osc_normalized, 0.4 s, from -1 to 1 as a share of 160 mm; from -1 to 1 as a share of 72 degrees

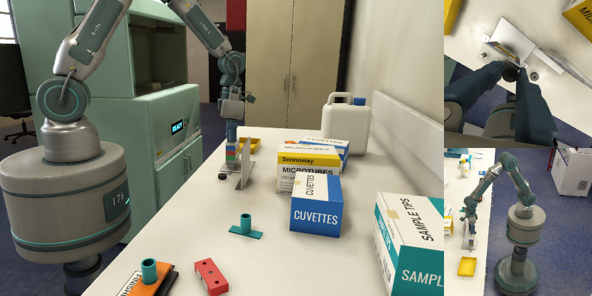R 477 224 120, 0 0 -100, 25 -97 0, 28. Camera 626 -777 399, -17 94 -30, 98 18 -1

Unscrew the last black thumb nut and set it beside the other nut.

[0.012, 0.003, 0.001, 0.000, -0.003, 0.001, 0.58]
